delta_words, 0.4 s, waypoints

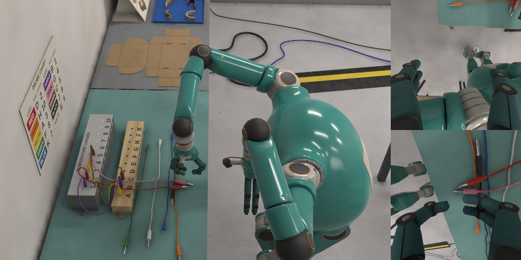R -20 1374 1220, 9 100 -1, -98 9 20, 22, tips 0 -20 130, 12 19 131, -12 19 131. L 161 1099 913, 0 100 0, 4 0 100, 126, tips 0 75 145, 12 -74 147, -12 -74 147. Base. Camera 1449, 0 69 73, 100 0 0

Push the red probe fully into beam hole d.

R right 2 down 24 ccw 1 open 1t500500500i500500500 L right 0 B500500500
